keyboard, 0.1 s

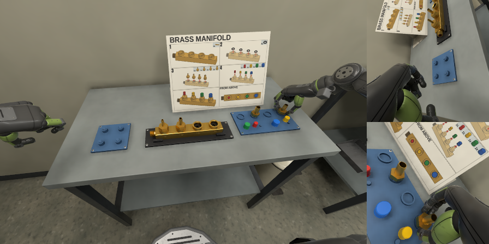R 419 435 473, -1 100 -1, -61 0 80, 28, tips 15 22 125, 24 65 126, 6 66 125, -10 40 66, -21 39 59. L -368 323 245, -23 93 29, -80 -1 -61, 22, tips 17 -21 106, 17 -73 107, 6 -43 74, -10 -40 66, -21 -39 60. Base. Head -7 47. Camera 1345, 0 74 68, 100 0 0

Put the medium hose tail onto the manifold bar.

R> r1 x17 thumb 1 5 -2 index 0 -2 -1 middle -1 -3 -1 little 1 0 -1
